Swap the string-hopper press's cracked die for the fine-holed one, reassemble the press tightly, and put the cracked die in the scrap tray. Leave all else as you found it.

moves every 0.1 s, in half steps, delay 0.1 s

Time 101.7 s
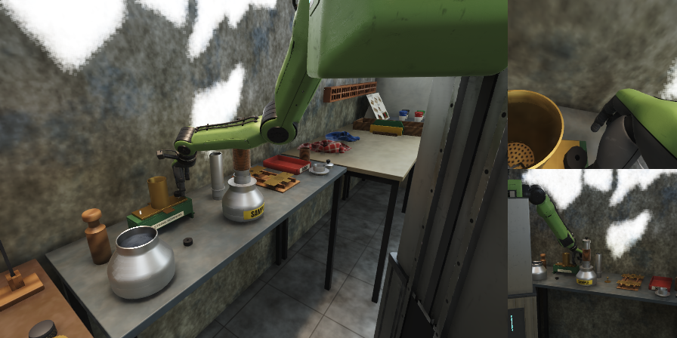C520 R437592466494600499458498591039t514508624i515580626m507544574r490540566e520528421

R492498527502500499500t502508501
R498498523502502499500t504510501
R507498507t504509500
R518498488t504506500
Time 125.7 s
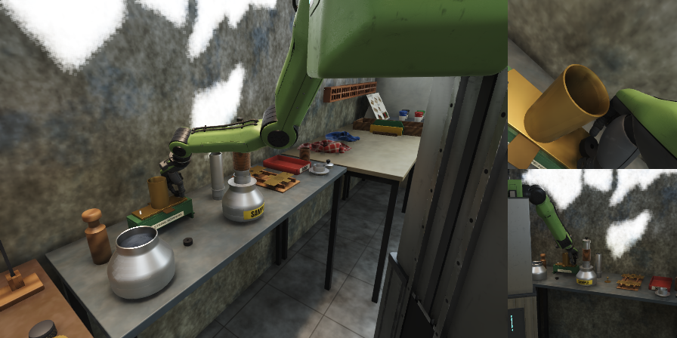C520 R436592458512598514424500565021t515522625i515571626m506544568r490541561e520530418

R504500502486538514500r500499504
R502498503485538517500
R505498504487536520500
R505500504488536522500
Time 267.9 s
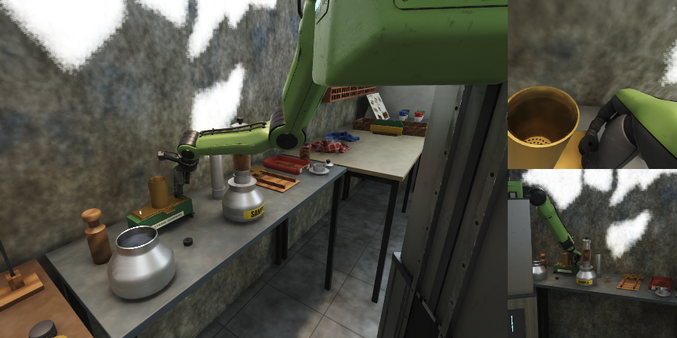C520 R437593459481598494467500594010t513530624i518564626m507545563r490543556e526532420

R507500500491512527500t507524492i504477491
Ri502475490
hold
hold
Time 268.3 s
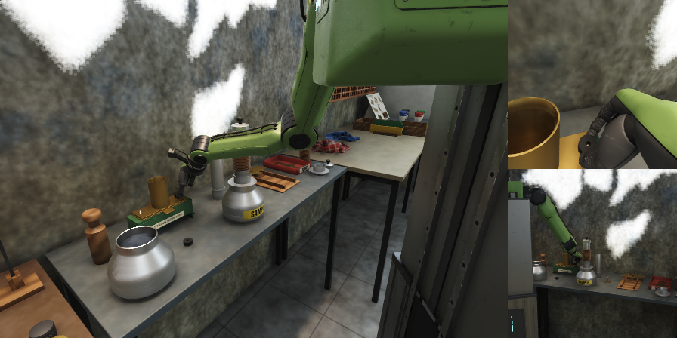C520 R438593459462592491476500597011t517529625i515563626m507545563r490543556e532532421

Rt503525491i504477491
hold
hold
R498498497
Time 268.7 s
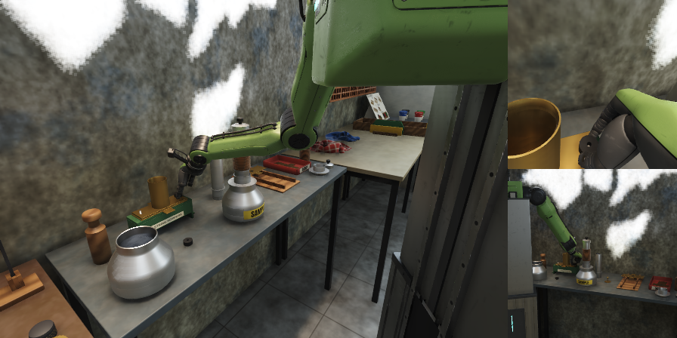C520 R438593459463592491476500597011t517528625i515563626m507545563r490543556e532532421

hold
Ri505476491
hold
hold
Rt503519494i498479492
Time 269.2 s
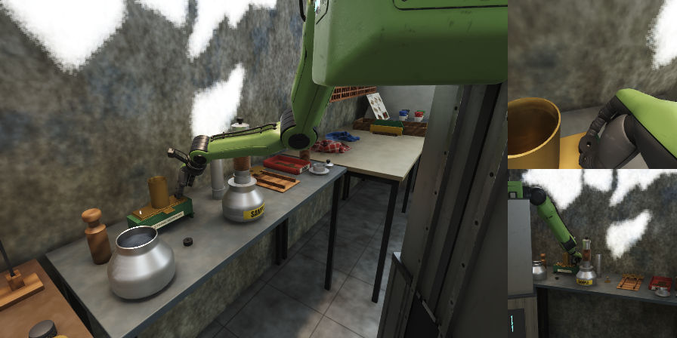C520 R438593459463592491476500597010t515529624i522563626m507545563r490543556e532532421

Rt502506499i496492498
Rt502498501i498501500
Rt503497500i501502500
Rt503497500i501503500
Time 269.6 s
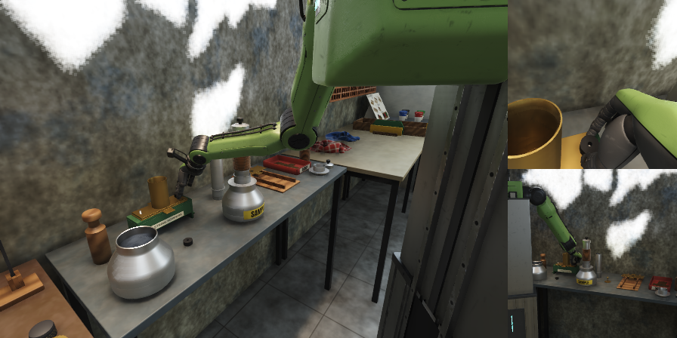C520 R438593459463592491476500597012t513528625i519565627m507545563r490543556e532532421

Rt502496500i501503500
Rt500493500i498508499m500499505r500498504
Rt499495500i497506499m500499506r500499505
Ri496504499m500500506r500499505
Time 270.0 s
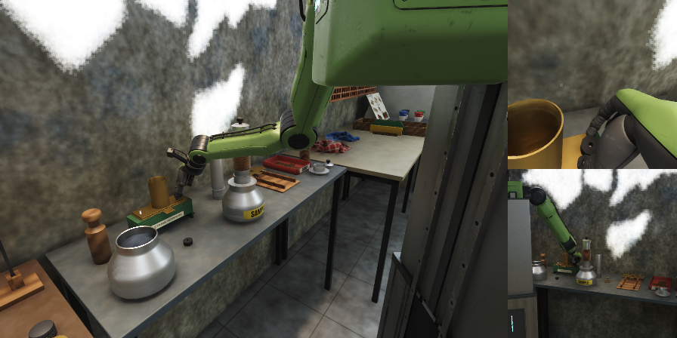C520 R437593459463592491476500597019t516523625i520569626m507545564r490542557e532532421

Rm499500506r500499506
R502500499501500497500m499500505
R499500498505494485500m500499504
R493498497509488473500m500500502
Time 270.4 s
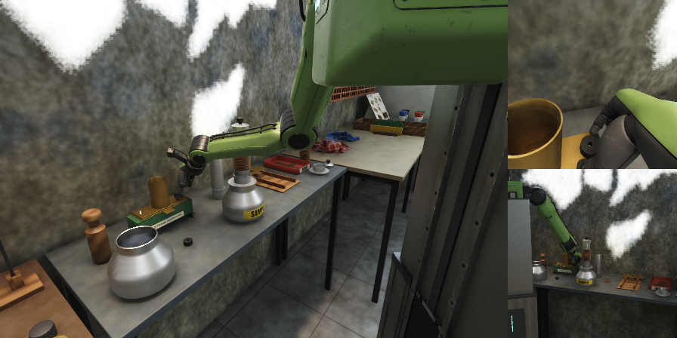C520 R438593459463593491476500597024t515520625i516573625m506544572r490540565e532532421

R492498498511480466500r500500501
R492498498513474465500
R493498497514466467500
R493498497514462470500
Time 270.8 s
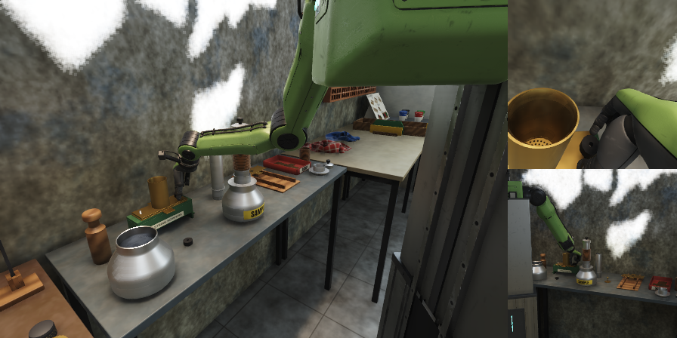C520 R437593458485599495463499593024t515520625i516574625m506544574r490540566e525531419

R496500498516460473500
R495500496516458477500
R497500495516456480500
R497500495517458482500
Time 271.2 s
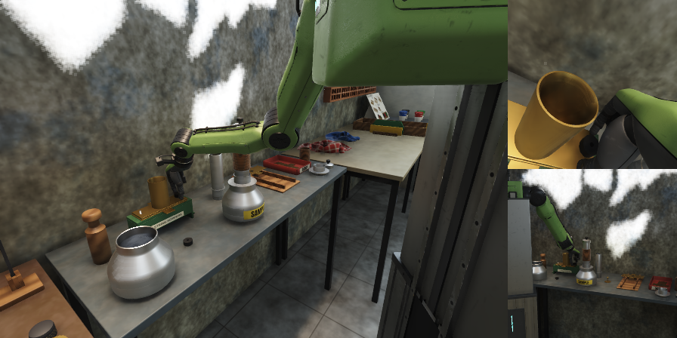C520 R437593458505600504438500579024t515520625i516574625m506544574r490540566e521531418

R498500497516462485500
R498500497514468488500t500505500i499496500
R501500497508480495500t500513500i500489500
Ri500488500
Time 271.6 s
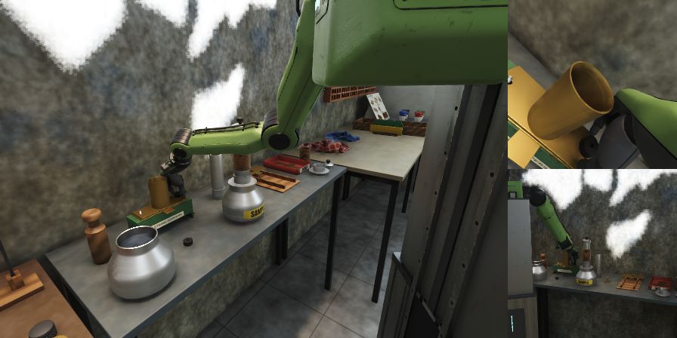C520 R437593458514597518419500559022t515521625i515573625m506544574r490540566e521531418

Rt500505499i500495499
Rt501514495i502487495m500500498r500500498
Rt503526490i504476490m500500497r500500497
R500500500498504501500t504532487i505470487m500500497
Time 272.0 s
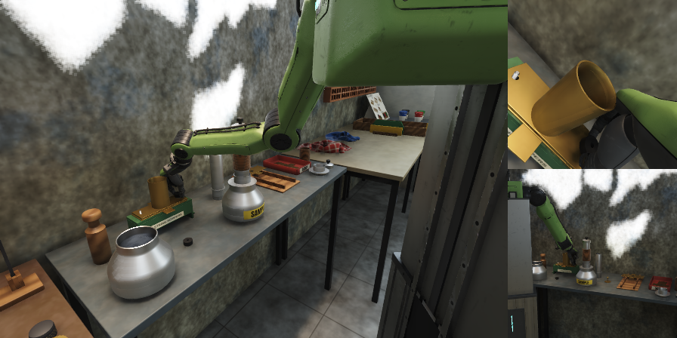C520 R437593458513597520417500556012t515528624i515566625m506544574r490540566e521532418

R500498500493514504500t504531487m500500497r500500497
R499498503489528509500t504532487i505470487m500500497r500500497
R499498503485538514500m500500497
R502498503483542518500m500500497r500501497
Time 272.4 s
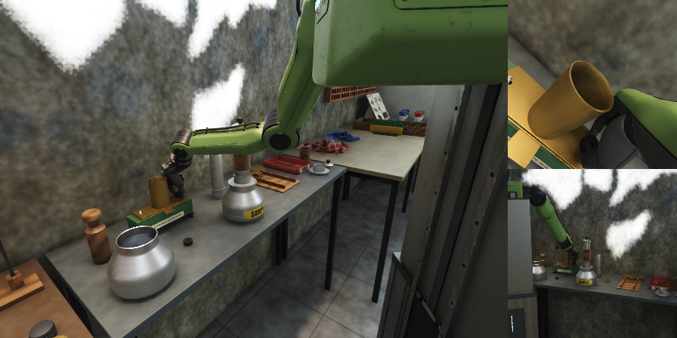C520 R437593458512598515423500564010t515530624i516565625m506544569r490540562e521531418

R502498503484542520500
R505498504484542520500m500500497r500501497
R505498504485542524500
R507498503485540529500m500500497r500501498
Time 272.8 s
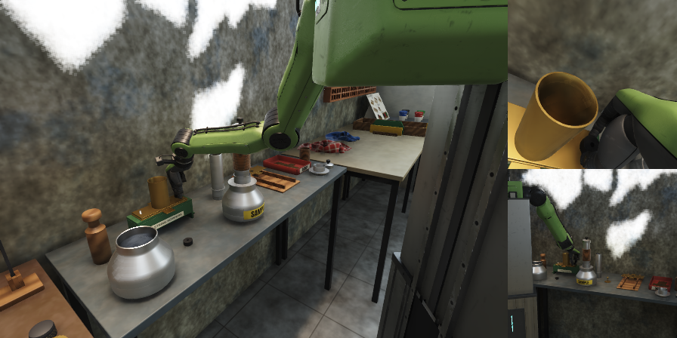C520 R437593458500600501446500584010t514530624i515565625m506544566r490541558e521531418

R508500502486536533500
R508500502487530535500
R508500502488522537500m500501499r500501499
R507500500490514533500
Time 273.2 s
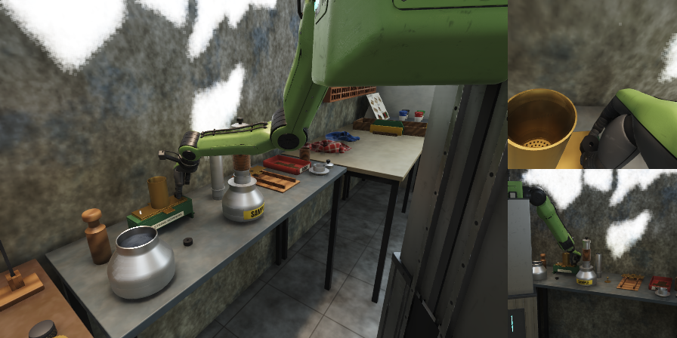C520 R437593458474596492471500596010t514530624i515565625m506544563r490542556e529532420

R504500499494508520500
hold
R502498499
R502498499500500500500
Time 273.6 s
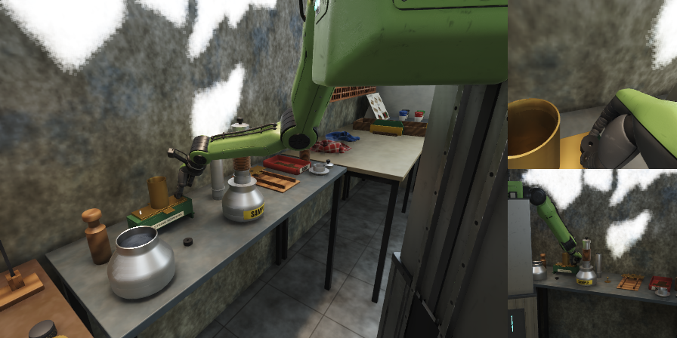C520 R437593458462592490476500597010t514530624i515565625m506545563r490543556e532532421

Rt504524491i504477491
Rt501509498i501492498
Rt500499500i500501500
Rt500498500i500502500
Rt500497500i500503500
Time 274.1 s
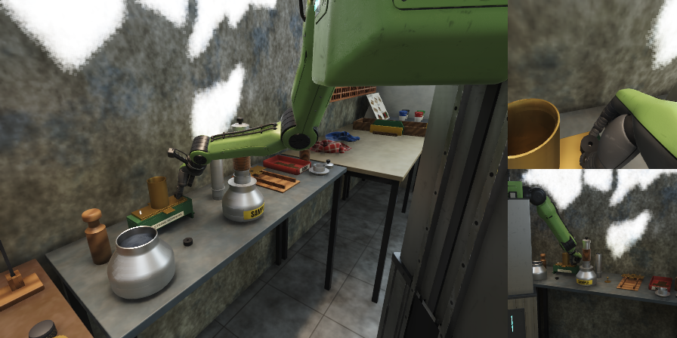C520 R438593458462592490476500597013t515528624i515567625m506545563r490543556e532532421

Rt500496500i500503500
Rt500492500i500507500m500499505r500498504
Rt500494500i500505500m500499506r500499505
Ri500502500m500500506r500499505
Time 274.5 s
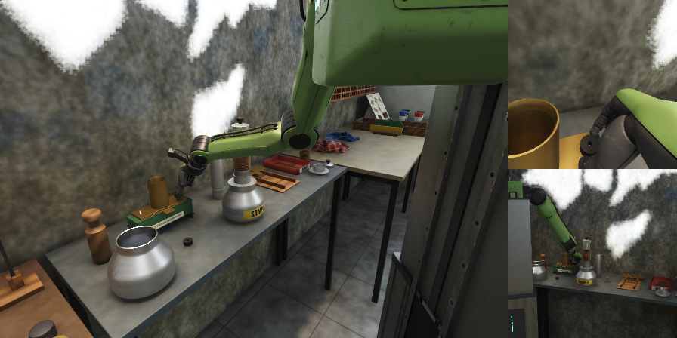C520 R438593458462592490476500597022t514521624i515573625m506544567r490542559e533532421

Rm500500506r500499506
R500500500501500497500m500500505
R497500499505496485500m500500504r500499504
R493498500509488473500
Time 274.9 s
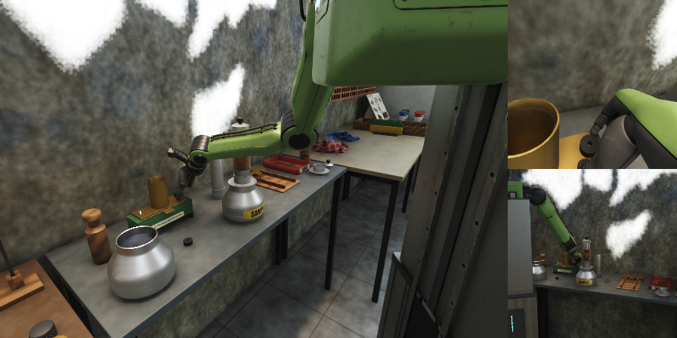C520 R438593459466594491475500597023t514520624i515573625m506544573r490540565e531532420

R492498498513480465500m500500501
R492498498514472462500
R493498497513468465500
R493498497514462470500
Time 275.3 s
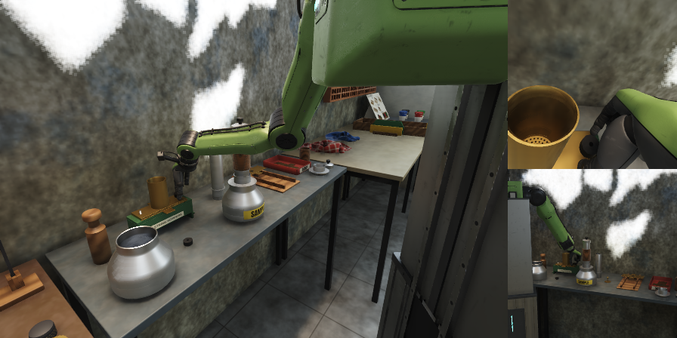C520 R437593459488599496460500592023t514520624i515573625m506544574r490540566e525531419

R496500498514460474500
R495498496516458477500
R497498495516456480500
R497500495517456482500
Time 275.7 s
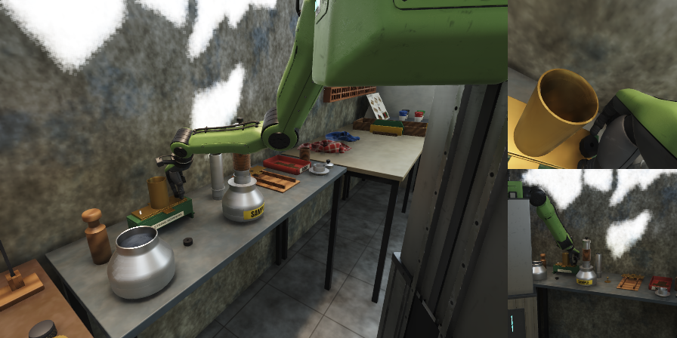C520 R437593458507600506435500576023t514520624i515573625m506544574r490540566e521531418

R499502496516460485500
R499500496514468488500t500504500i500497500
R499500498508482495500t500512500i500489500
R499500498
